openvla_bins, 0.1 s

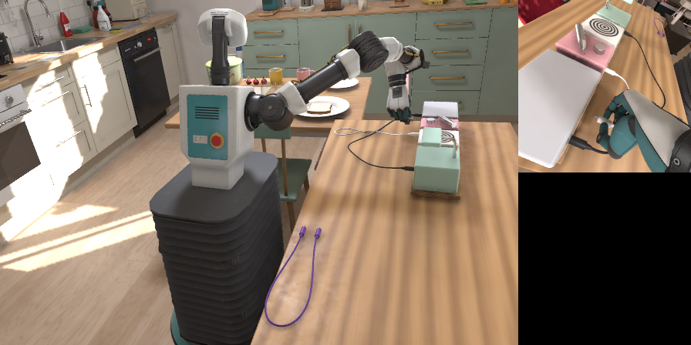R 547 -186 1580, 41 76 51, -35 64 -68, 0, tips 18 36 106, 19 56 108, 7 45 63, -10 43 56, -22 41 51. Base. Camera 1468, -10 -87 -47

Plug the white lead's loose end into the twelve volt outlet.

128 128 128 128 128 128 1 128 128 128 128 128 128 128 128 128 128 128 128 128 128 128 128 128 128
